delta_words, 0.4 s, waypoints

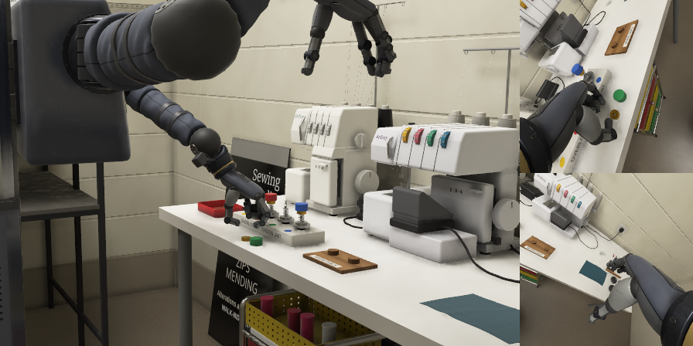R 124 -4 1038, 0 100 0, 91 0 42, 96, tips 15 -12 123, 21 106 124, 4 106 125, -13 107 122, -28 104 102. L -28 365 1559, 0 100 0, -97 0 24, 18, tips 17 -24 106, 17 -70 108, 7 -44 74, -10 -40 66, -21 -39 59. Base. Camera 1134, 0 15 99, 100 -1 0

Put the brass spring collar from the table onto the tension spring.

R right 0 L right 1 down 33 near 1 open 1t500500500i500500500m500500500r500499499l500500500 B500500500
